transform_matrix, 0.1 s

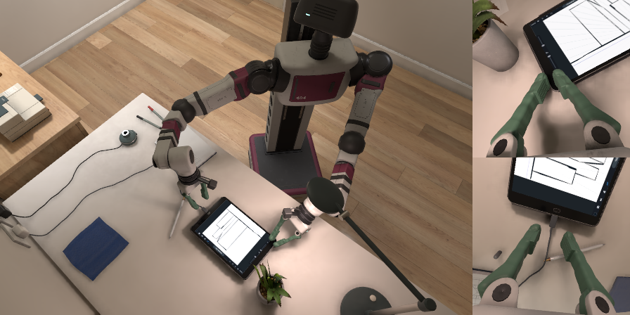R 437 -453 67, 27 13 -96, 69 -71 10, 35. L 594 -208 35, 39 -72 -58, -89 -46 -4, 8. Camera 861 -353 1062, -50 4 -86, 10 100 -1
right matrix: 0.669 0.694 0.266 0.437 0.689 -0.713 0.128 -0.453 0.279 0.098 -0.955 0.067; gripper: 0.035
left matrix: 0.234 -0.889 0.394 0.594 -0.530 -0.456 -0.715 -0.208 0.815 -0.041 -0.578 0.035; gripper: 0.008

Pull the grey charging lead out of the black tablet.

right matrix: 0.669 0.694 0.264 0.438 0.689 -0.713 0.130 -0.453 0.278 0.095 -0.956 0.065
left matrix: 0.240 -0.890 0.389 0.594 -0.537 -0.455 -0.710 -0.208 0.809 -0.038 -0.587 0.027; gripper: 0.009
